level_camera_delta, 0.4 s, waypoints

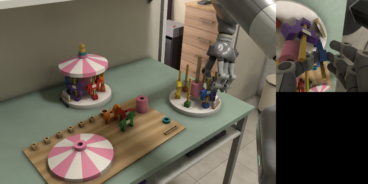R 312 510 948, -18 93 -33, 48 -21 -85, 11, tips 0 -18 175, 30 25 178, 0 17 180, -30 25 178. Base. Camera 635, 0 50 87, 100 -1 0

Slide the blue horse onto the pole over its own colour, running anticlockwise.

R500510501502501500489t500507497i500499500m500491497r500500500 B500500500
